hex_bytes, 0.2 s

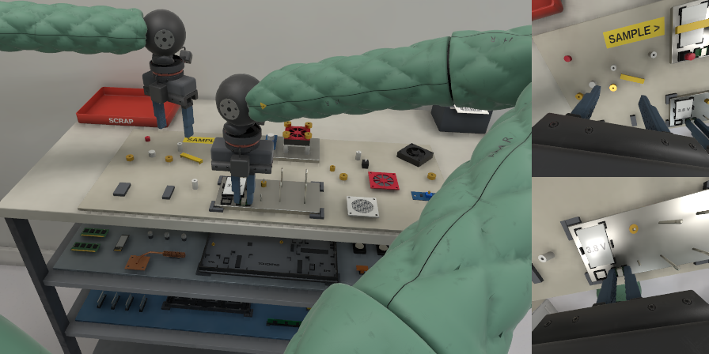R -41 534 690, 0 100 0, 100 0 -10, 15. L -200 475 867, 0 100 0, 86 0 -52, 68. Camera 569, 0 58 82, 100 -1 0

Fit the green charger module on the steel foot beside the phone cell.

8338486D07FC7F9875DDB835869814800800800626
